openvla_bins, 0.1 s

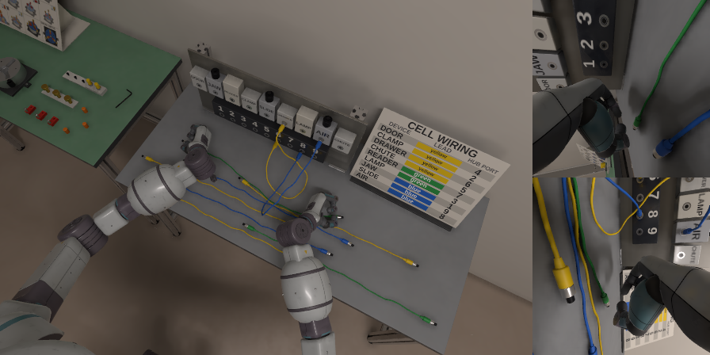R 252 126 1298, 79 26 55, 6 -93 36, 7, tips 24 39 133, 26 77 135, 8 55 93. L -307 -152 1427, -68 -10 72, -45 84 -31, 6, tips 24 -39 134, 26 -77 135, 9 -54 93. Base. Camera 1279, 0 -42 -91

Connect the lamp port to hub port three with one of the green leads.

128 128 128 128 128 128 15 128 128 128 128 128 128 128 128 128 128 128 128 128 128 128 14 128 128 128 128 128 128 128 128 128 128 128 128
